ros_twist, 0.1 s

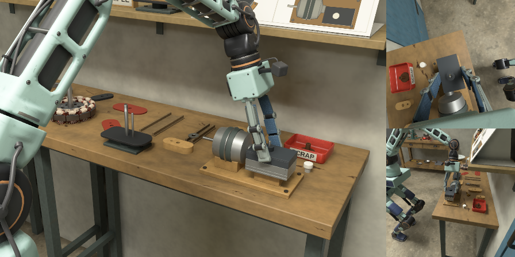R 603 -173 94, 1 -35 -94, -100 -1 0, 59. Base. Camera -235 -473 511, 79 47 -40, 52 -86 2

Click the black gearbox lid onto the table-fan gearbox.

twist: {linear: {x: 0.000, y: 0.000, z: 0.000}, angular: {x: 0.00, y: 0.00, z: 0.00}}
gripper: {position: 0.050}
cmd_vel: {linear: {x: 0.000, y: 0.000}, angular: {z: 0.00}}
